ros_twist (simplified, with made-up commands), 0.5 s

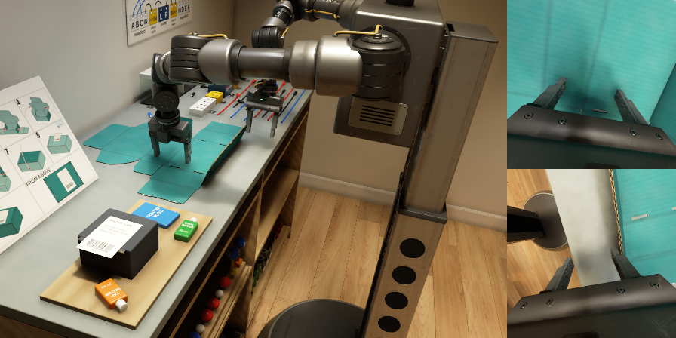R 388 -188 55, 0 18 -98, 100 0 0, 70. L 597 27 16, 0 -20 -98, -100 0 0, 90. Base. Camera 49 1160 663, 22 -85 -47, -95 -29 8

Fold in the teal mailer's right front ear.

right_twist: {linear: {x: 0.113, y: 0.025, z: 0.005}, angular: {x: 0.00, y: 0.00, z: 0.00}}
right_gripper: {position: 0.070}
left_twist: {linear: {x: 0.000, y: 0.000, z: 0.000}, angular: {x: 0.00, y: 0.00, z: 0.00}}
left_gripper: {position: 0.090}
cmd_vel: {linear: {x: 0.000, y: 0.000}, angular: {z: 0.000}}
